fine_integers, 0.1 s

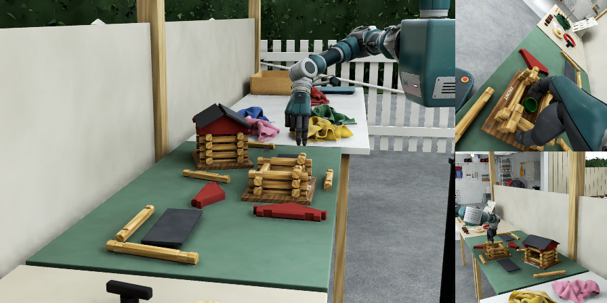R 348 -225 150, 1 -1 -100, 26 97 -1, 71, tips 15 4 124, 24 89 126, 6 89 125, -10 40 66, -21 40 59. Base. Camera 668 1505 524, -5 -97 -23, -100 5 -1
34794,-22488,15011,4045,31038,-172,7067,1477,371,12443,2394,8938,12570,629,8939,12541,-1018,4011,6593,-2112,3950,5931,0,0,0

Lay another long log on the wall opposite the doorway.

34830,-22408,14992,4045,31039,-173,7074,1483,341,12443,2390,8958,12568,625,8959,12543,-1021,4010,6606,-2154,3949,5863,-157,-245,30
